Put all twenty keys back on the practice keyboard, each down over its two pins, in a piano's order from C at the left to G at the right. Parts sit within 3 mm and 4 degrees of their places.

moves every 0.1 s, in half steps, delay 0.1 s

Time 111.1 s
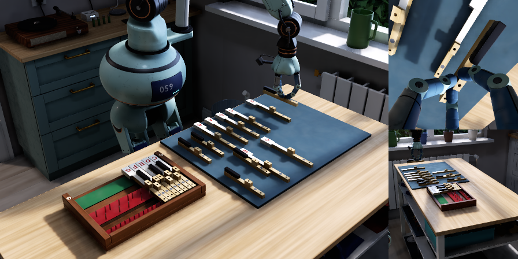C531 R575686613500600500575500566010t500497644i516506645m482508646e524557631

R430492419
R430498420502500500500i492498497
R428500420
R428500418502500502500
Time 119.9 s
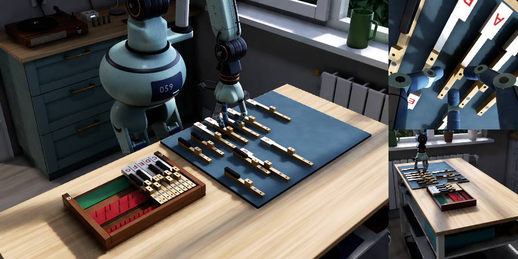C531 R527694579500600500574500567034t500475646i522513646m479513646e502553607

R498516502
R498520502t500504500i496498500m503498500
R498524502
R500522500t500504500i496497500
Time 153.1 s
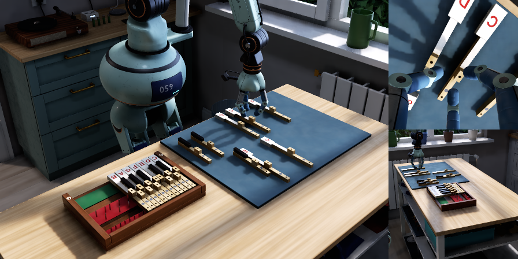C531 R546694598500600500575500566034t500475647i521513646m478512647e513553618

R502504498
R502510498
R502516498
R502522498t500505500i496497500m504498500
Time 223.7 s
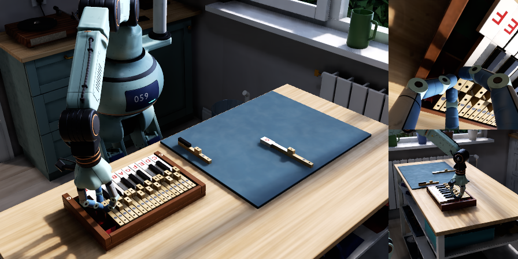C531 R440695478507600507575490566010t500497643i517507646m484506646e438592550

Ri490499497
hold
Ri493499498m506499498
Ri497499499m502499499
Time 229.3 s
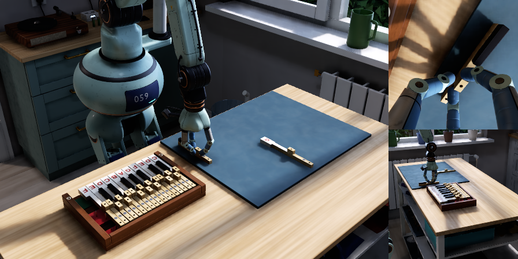C531 R500700548500600500574500567016t500494646i517510646m481511647e479560580

Rt500504498
Rt500502499
hold
hold
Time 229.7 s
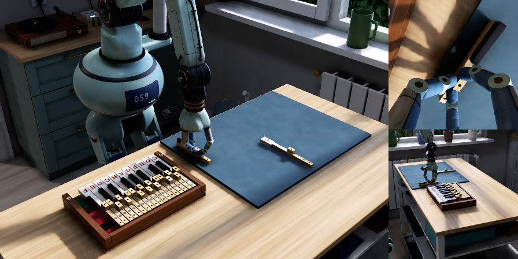C531 R500700548500600500574500567010t500497644i517507645m483508646e479560580

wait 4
R500498500
R500494500
R500482500
R498464498
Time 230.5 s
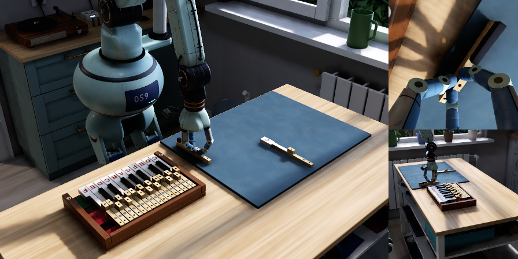C531 R500699548500600500574500567010t500497643i517507645m483508646e478558580

R491442487
R478430470
R460442445
R447466426504500500500
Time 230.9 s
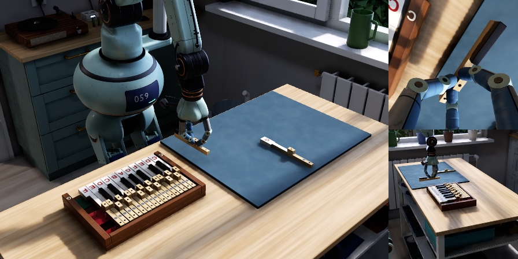C531 R497689545500600500574500567010t500497643i517507645m483508646e473552584

R440484417
R438494415504500500500
R438500417504500500500
R438500415
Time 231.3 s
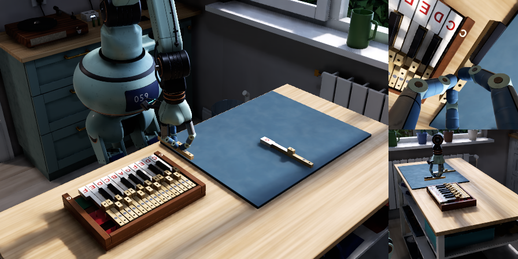C531 R483683526501600503574497567010t500497643i517507645m483508646e463555575

R438500415502500498500
R440500415502500498500
R438502415502500500500
R438502415502500500500
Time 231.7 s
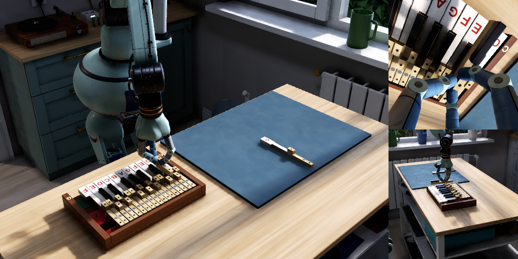C531 R470683508502600506574495567010t500497643i517507645m483508646e455564566

R440502415502500500500
R440500417502500500500
R438500415502500500500
R438502415504500498500
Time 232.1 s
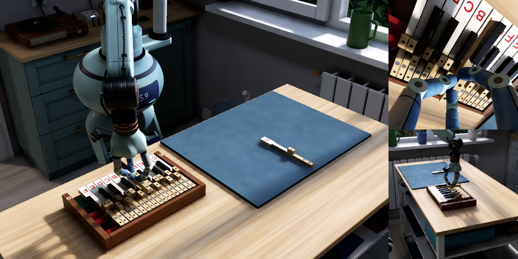C531 R458684492502600508574493567010t500497643i517507645m483508646e449573559

R442508417
R448510424500500500500
R464512447500500500500
R480514472
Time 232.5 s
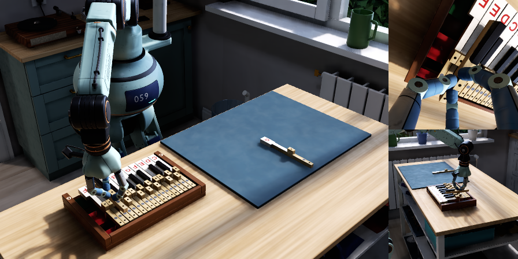C531 R445685474503599511574491567010t500497643i517507645m483508646e441594550

R493510487
R498504496
hold
hold
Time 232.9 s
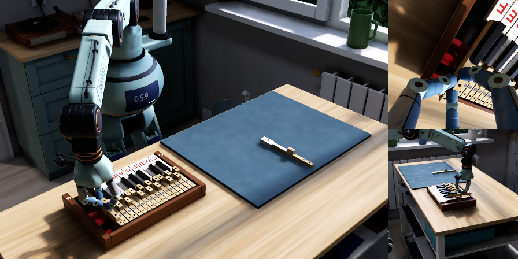C531 R442687471503599511574491567010t500497643i517507645m483508646e439603548

R498504500500504498500
R496510500502508496500
R496516500
R498516500502502500500
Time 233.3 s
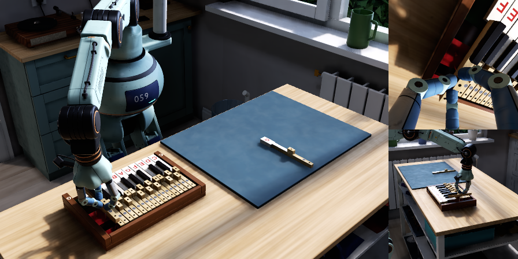C531 R442688471505599511576489564010t500497643i517507645m483508646e438604548

R500514500
R502512500
R500510500
R500508500
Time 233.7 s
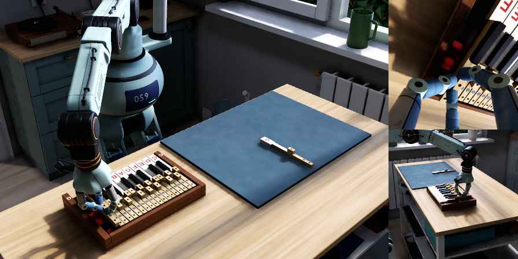C531 R442691471505599512576489564010t500497643i517507645m483508646e438608547

R500508500
R500508500
R498510500496500498500
R498514502494500496500
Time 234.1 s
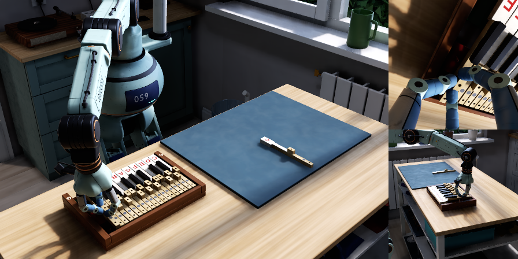C531 R442693471505599512576489564010t500497643i517507645m483508646e438608547

R498512504494500494500
R500508502494502494500
hold
hold
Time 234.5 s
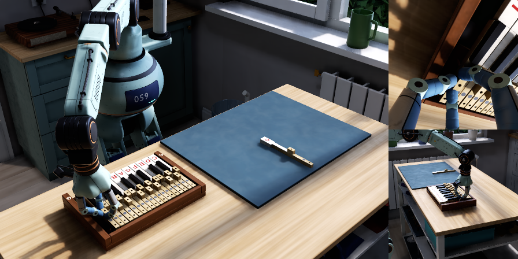C531 R441695471509599508576488564010t500497643i517507645m483508646e437604548

R500500500
hold
hold
Rt500495501i495500498m505500498
Rt500486502i500503500m501502500
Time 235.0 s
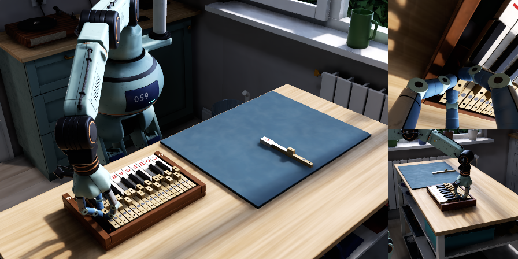C531 R441696471509599508576488564011t500497644i517507645m483508646e437604548

Rt500481503i503505501m498504501
Rt500484502i503505501m498504501
Ri503504501m498503501
Ri503504501
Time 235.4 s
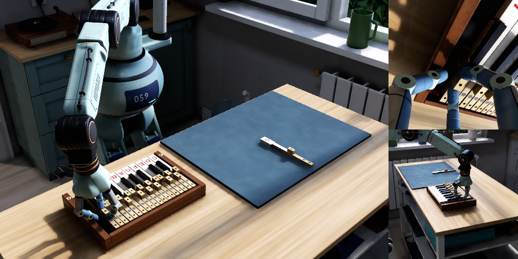C531 R441695471509599508576488564025t500481645i519509646m481511646e437603548

Rt500494502i503505502m499500500
Rt500494502
R500498500t500493503i503506502
R498494500t500490503i505507502m498501500
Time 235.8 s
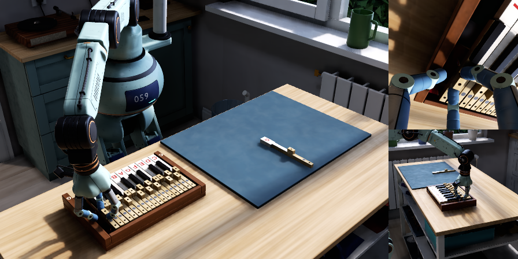C531 R441695471509599508576488564027t500480645i520510646m480512647e437603548

R498482500t500490503
R506468502t500492501i504506501
R533460519t500501499
R563460537t500504499i499499499
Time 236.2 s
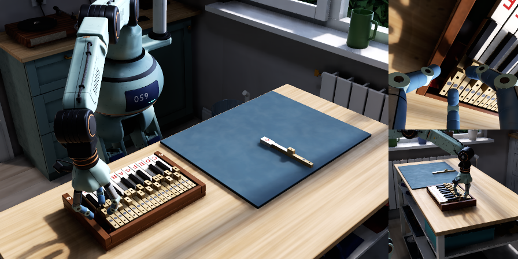C531 R442690472509599508576488564040t500470648i524516648m478512647e437600548

R582470550498500502500i498497499
R592484555498498504500i498496499
R592494555
R592498555500500502500
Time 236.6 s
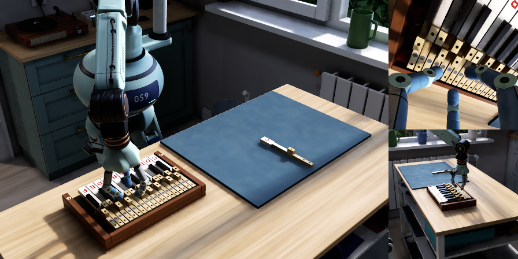C531 R461685482507600506576490564035t500474647i522514647m478513647e447583554

R594500555498500502500
R594500557
R594500557500498502500
R592500555500498502500
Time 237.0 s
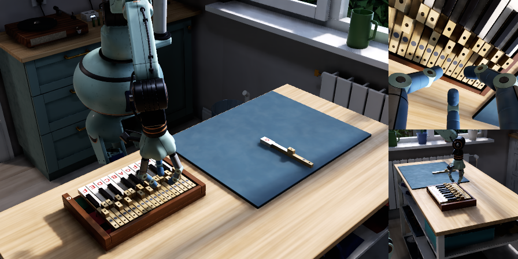C531 R484685496505600505576493565035t500475647i522513647m478513647e461573561

R594500555
R596500557498500500500
R592498555498500502500
R594500555
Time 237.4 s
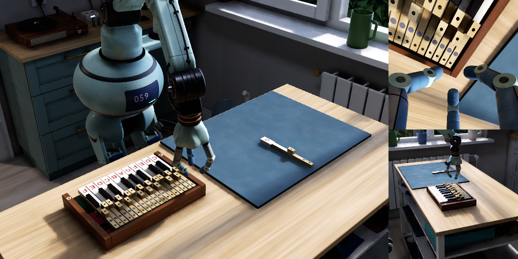C531 R504685508504600503576495565035t500475647i522513647m478513647e472570568

R594500555500498500500
R592500555498498500500
R592500555498498502500
R592500555
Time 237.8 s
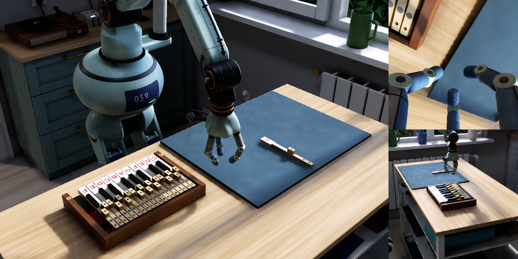C531 R522685519503600502575496566035t500475647i522513647m478513647e480569573

R594500555500500502500
R594500557498500502500
R594500555
R592500555498498500500
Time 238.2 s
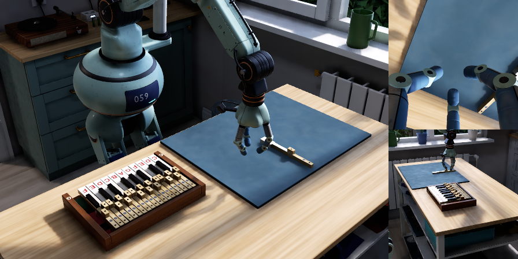C531 R545685532501600501575498566035t500475647i522513647m478513647e494573582

R592504555498498502500
R592508555498500502500
R588520553
R579532548
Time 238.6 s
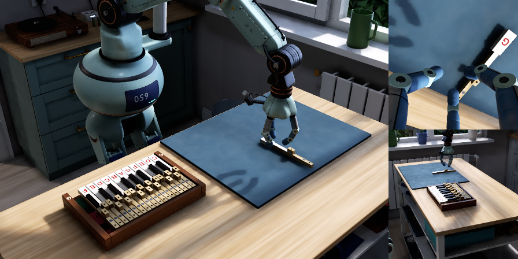C531 R565687544500600500575500567035t500475647i522513647m478513647e505581588

R550538530
R523534514
R506520502
hold
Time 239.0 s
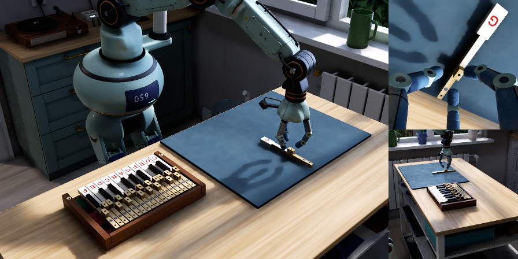C531 R572694548500600500575500567035t500475647i522513647m478513647e509588590

R500500500
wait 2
R500504498
R500508498
R498514498
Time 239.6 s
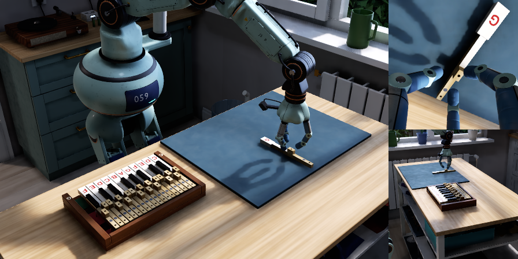C531 R572694548500600500575500567035t500475647i522513647m478513647e509588590

R498518498t500506500i496497500m504497500
R498522498
R500522500t500506500i496498500m504498500
R500516500t500506500i495498500m505498500
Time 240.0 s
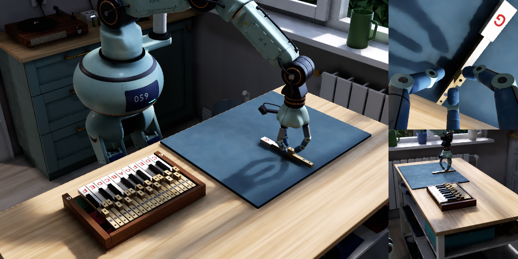C531 R572698548500600500575500567027t500480647i519511647m481510647e510592589

R500508500t500506500i495498500m505498500
Rt500506500i499500500m501500500
Rt500506499
Rt500506499m500501499
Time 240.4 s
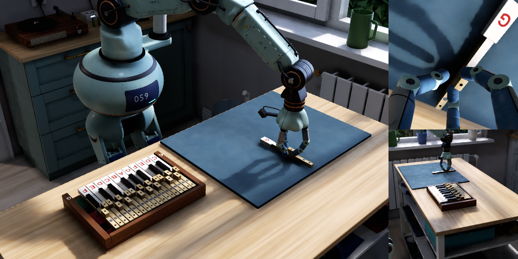C531 R572700548500600500575500567020t500486647i518510647m482510647e510592589

Rt500506499
Rt500504500
Rt500504501
Rt500501500i498499499m501500499
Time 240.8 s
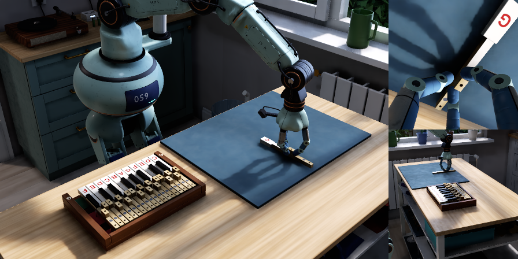C531 R572700548500600500575500567017t500493646i518510647m482510647e510592589

Rt500502498i494497497m506497497
Rt500504497i490495496m509495497
Rm509495496
Rm508497497
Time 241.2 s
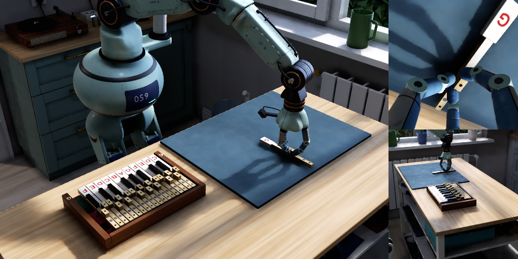C531 R572700548500600500575500567013t500495645i517508646m483509646e510592589

Rt500501499
hold
hold
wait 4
R500494500
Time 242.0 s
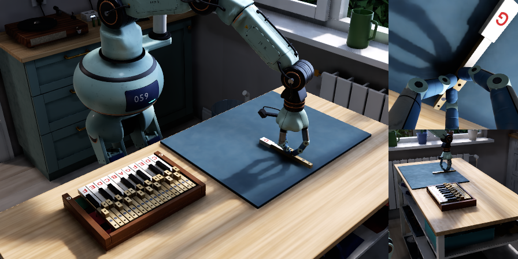C531 R572700548500600500575500567010t500497644i516507646m483507646e510592589

R500482500
R498466498
R487444491
R469428482
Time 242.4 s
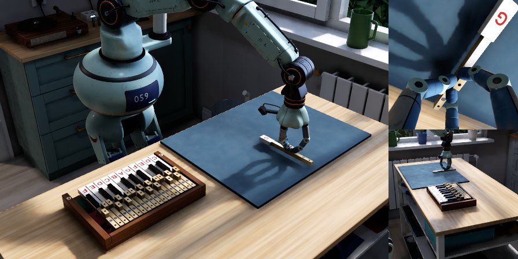C531 R572695548500600500575500567010t500497644i516507646m483507646e508587589

R442440468
R419464456502500500500
R410484449504500500500
R410492449
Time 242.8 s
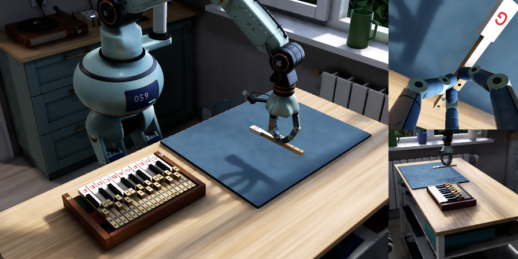C531 R558684540501600500575499567010t500497644i516507646m483507646e499575585

R410498449504500500500
R408500449
R410500449
R409500451502500500500t500499500i491498496
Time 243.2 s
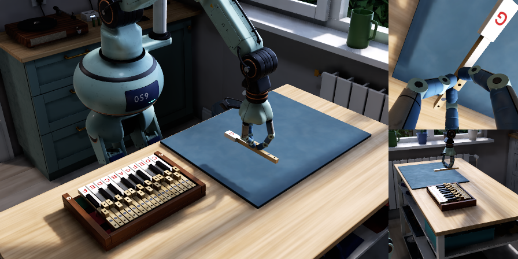C531 R538684529501600503575497567010t500497644i516507646m483507646e489570579

R407498451
R408498449502500500500t500501500i492498497
R410500449t500501500
R408502449502500500500
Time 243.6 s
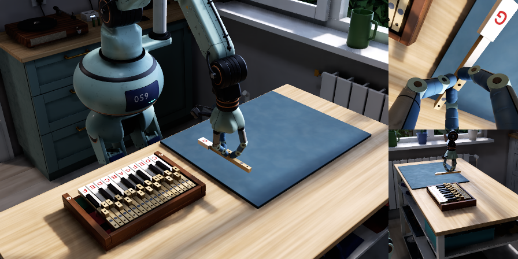C531 R517683518502600504575496566010t500497644i516506646m483507646e478568573

R408500449504500500500
R410500449
R408500449
R408500447502500500500
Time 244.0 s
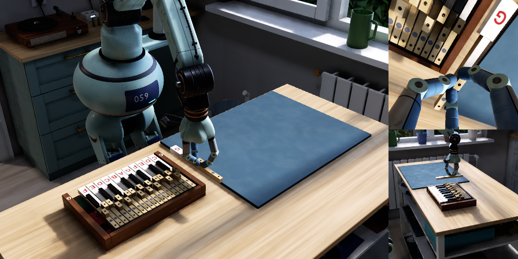C531 R497684507502600506575494566010t500497644i516506646m483507646e468569566

R408500449
R408500449502500500500
R410500449
R410500449502500500500
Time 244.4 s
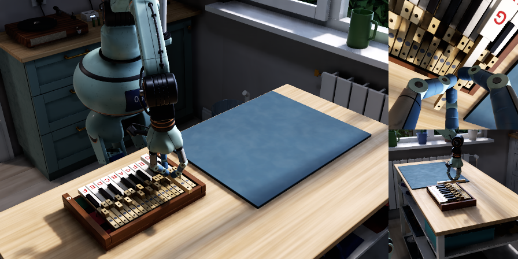C531 R479684497503600508574493566010t500497644i516506646m483507646e460572562

R410500449
R410500449502500500500
R408500449
R408502447502502500500
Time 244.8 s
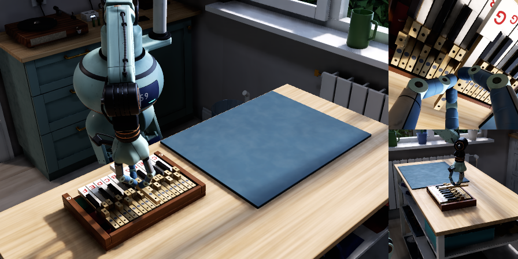C531 R457683485503599510574491566010t500497644i516506646m483507646e446582554

R410506449
R417510454502500500500
R442512468
R467516481
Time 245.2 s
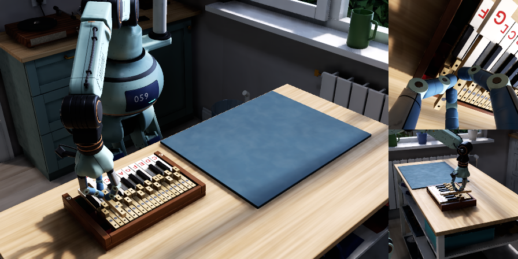C531 R440684475503599511575490566010t500497644i516506646m483507646e438593550

R486510493
R494506498
hold
hold
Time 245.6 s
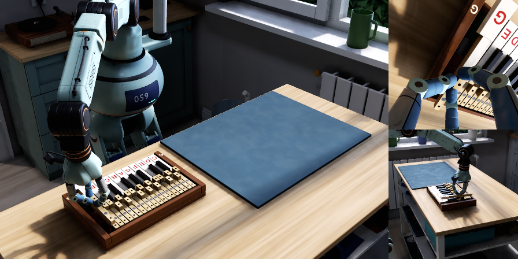C531 R435687473503599511575490566010t500497644i516506646m483507646e436599548

hold
R502504500498502502500
R502508500498506504500
R500510502
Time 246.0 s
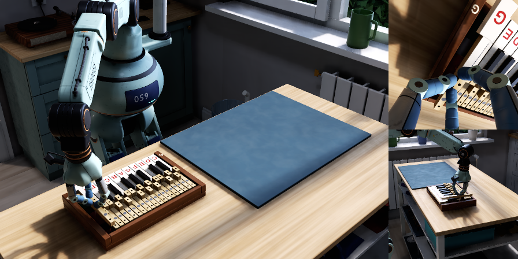C531 R435688473502599510576492564010t500497644i516506646m483507646e436598549

R500514500
R500514500
R500512500
R500510500
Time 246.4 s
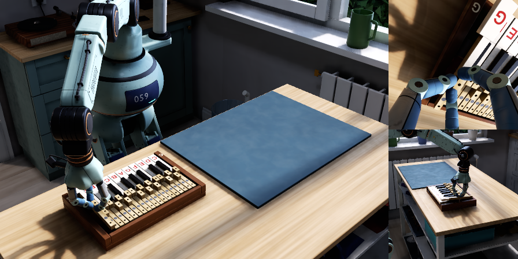C531 R435690473502599510577492564010t500497644i516506646m483507646e436599548

R500508500
R500508500500498500500
R498508500500496498500
R498510500498498498500i491499496
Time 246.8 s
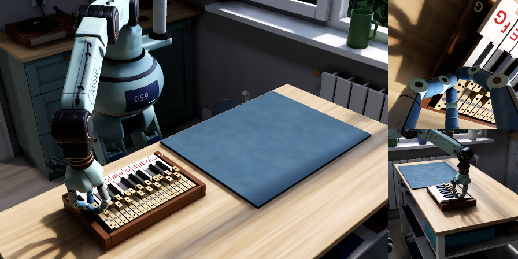C531 R435692473502599510575492565010t500497644i516506646m483507646e436601548

R498512502496500496500
R500512504494502494500
R500510504494504496500i492499497
R500504502496502498500
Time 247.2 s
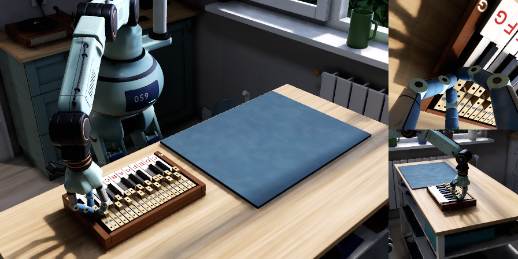C531 R435695473505600507576491565010t500497644i516506646m483507646e435599548

R500500502
hold
R500500500
Ri494499498m506499498
Ri498500499m502500499
